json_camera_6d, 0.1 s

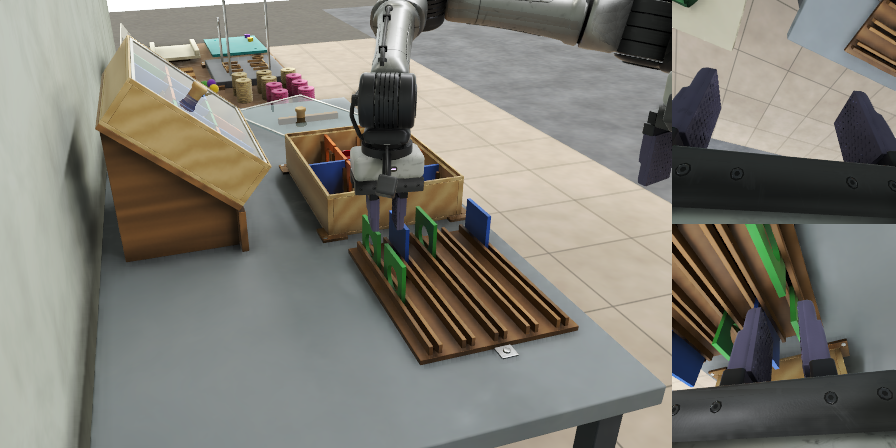R 72 -9 920, 2 89 46, -99 7 -9, 24. L 341 -33 585, 2 89 46, -52 -38 76, 94. Base. Camera 1330, -2 -89 -46
{"right": {"position": [0.072, -0.009, 0.920], "rotation": [0.113, 0.454, -0.884, -0.993, 0.071, -0.091], "gripper": 0.024}, "left": {"position": [0.341, -0.033, 0.585], "rotation": [-0.852, 0.258, -0.455, -0.523, -0.381, 0.763], "gripper": 0.094}, "base": [0.000, 0.000, 0.000]}

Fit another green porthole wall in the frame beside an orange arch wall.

{"right": {"position": [0.081, 0.014, 0.893], "rotation": [0.258, 0.438, -0.861, -0.966, 0.137, -0.219], "gripper": 0.024}, "left": {"position": [0.341, -0.033, 0.586], "rotation": [-0.852, 0.258, -0.455, -0.522, -0.381, 0.763], "gripper": 0.094}, "base": [0.000, 0.000, 0.000]}
